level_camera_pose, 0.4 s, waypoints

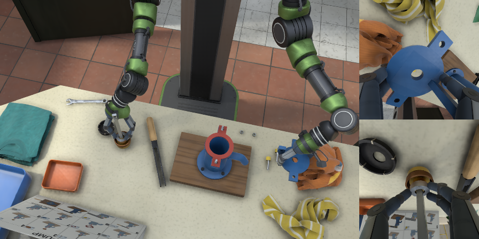R -215 1219 563, 2 89 -46, 100 -1 2, 30, tips 0 -24 145, 12 25 146, -12 22 145. L 388 1116 425, -19 98 -9, -92 -20 -32, 66, tips 0 43 143, 12 -41 145, -12 -39 146. Camera 1277, 1 89 46, 100 -1 0
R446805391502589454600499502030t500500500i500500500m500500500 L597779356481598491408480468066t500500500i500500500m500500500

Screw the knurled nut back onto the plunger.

R446805390486588455595500470015t500514496i500488497m500491498 L597779356481598491408480468051t500471494i500520498m500516499
